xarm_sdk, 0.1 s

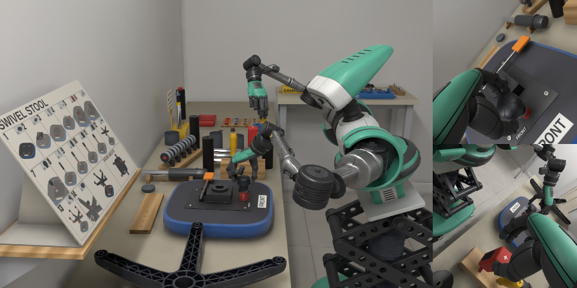R 440 -305 278, -1 -2 -100, -26 97 -2, 41, tips 15 19 125, 24 74 125, 6 75 126, -10 40 66, -22 39 60. L 497 77 144, 1 -3 -100, -93 37 -2, 49, tips 15 -15 124, 24 -79 125, 6 -78 125, -10 -40 66, -22 -39 59. Base. Camera 430 1556 777, 10 -94 -32, -99 -10 -2
right.set_servo_cartesian([440.5, -305.3, 278.0, -179.0, -0.7, -165.0])
right.set_gripper_position(359)
right.move_thumb(14.8, 18.9, 124.6)
right.move_index(23.8, 74.2, 125.2)
right.move_middle(6.0, 74.8, 125.7)
right.move_ring(-10.0, 39.8, 65.8)
right.move_little(-21.6, 38.7, 60.0)
left.set_servo_cartesian([496.7, 77.3, 144.2, -178.7, -1.1, -111.9])
left.set_gripper_position(430)
left.move_thumb(15.0, -14.9, 124.4)
left.move_index(24.1, -78.8, 125.3)
left.move_middle(5.9, -78.2, 125.4)
left.move_ring(-9.6, -39.9, 66.0)
left.move_little(-21.6, -39.4, 59.4)
base.move(0.0, 0.0, 0.0)

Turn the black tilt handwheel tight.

right.set_servo_cartesian([440.3, -305.2, 278.1, -178.9, -0.7, -165.0])
right.set_gripper_position(357)
right.move_thumb(14.9, 18.7, 124.6)
right.move_index(23.8, 74.0, 125.2)
right.move_ring(-10.1, 40.3, 65.9)
right.move_little(-21.3, 38.6, 60.0)
left.set_servo_cartesian([496.5, 78.0, 145.1, -178.7, -1.1, -114.9])
left.set_gripper_position(365)
left.move_thumb(15.0, -18.9, 124.4)
left.move_index(24.1, -73.8, 125.3)
left.move_middle(5.9, -73.2, 125.4)
left.move_little(-21.5, -39.4, 59.5)
